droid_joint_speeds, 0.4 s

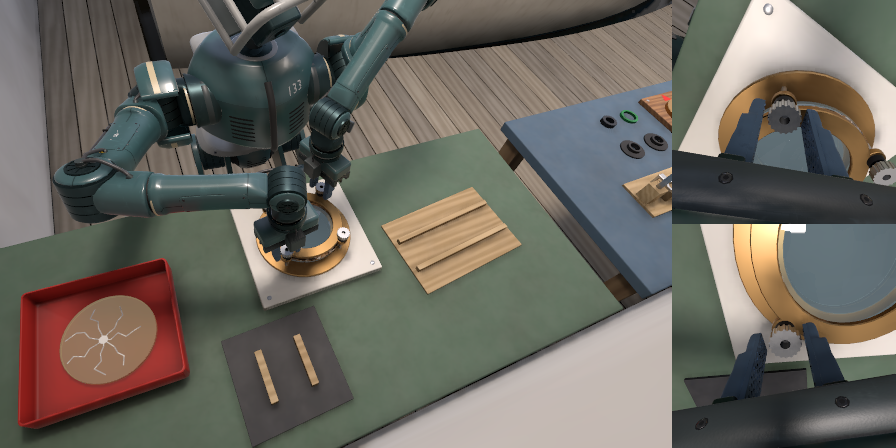R joints 109 25 -93 98 -71 93 -116, 429 -63 944, -1 1 -100, -15 99 1, 35. L joints 159 12 -134 124 -29 53 173, 301 64 942, 1 0 -100, 93 36 0, 35. Torso joints 259. Base. Camera 787 -193 1652, -45 30 -84, 39 91 11

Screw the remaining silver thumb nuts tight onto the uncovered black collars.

[0.02, 0.00, -0.03, 0.00, 0.01, -0.03, 0.42, 0.83, -0.09, 0.08, 0.09, 0.00, -0.14, 0.06, -0.33, 0.82, 0.000, 0.000, 0.000, 0.000]
